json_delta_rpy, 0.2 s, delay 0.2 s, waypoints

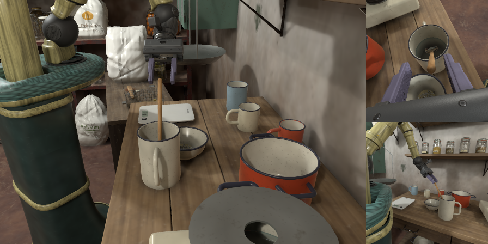R 93 -444 256, -60 -45 -66, -60 80 0, 50. Camera -470 -1008 508, 68 59 -44, 65 -76 -2

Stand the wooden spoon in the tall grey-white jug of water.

{"arm": {"position": {"x": 85.5, "y": 38.9, "z": 30.9}, "rotation": {"roll": 7.4, "pitch": -9.2, "yaw": 0.0}}}
